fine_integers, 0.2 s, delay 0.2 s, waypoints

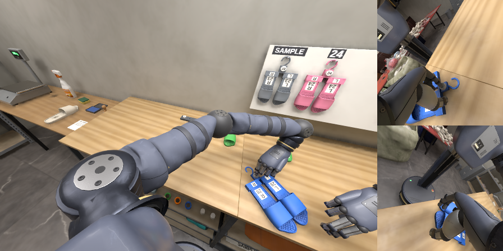R 500 -155 77, 3 10 -99, -94 33 0, 61, tips 15 8 124, 23 85 125, 6 85 125, -10 40 66, -21 39 60. L 535 72 38, -1 -3 -100, 99 -15 -1, 16, tips 15 -25 125, 15 -68 127, 7 -43 74, -10 -40 66, -21 -39 59. Base. Head 48 40. Camera 108 63 537, 51 57 -64, 74 -67 0
50025,-15536,7695,-17620,24953,936,6148,1540,826,12437,2334,8473,12520,627,8474,12505,-1010,4010,6626,-2129,3921,5952,53493,7245,3771,23753,20333,-486,1599,1507,-2480,12490,1497,-6814,12670,673,-4343,7380,-982,-4033,6625,-2118,-3905,5945,0,0,0,8377,6970

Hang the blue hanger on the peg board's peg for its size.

50025,-15536,7695,-17619,24950,929,6265,1546,811,12436,2330,8484,12522,632,8494,12507,-1044,4023,6581,-2100,3932,5949,53493,7245,5171,23641,20319,-456,1606,1492,-2492,12490,1464,-6904,12677,666,-4269,7311,-985,-4038,6625,-2161,-3978,5896,-11,0,9,8356,6970
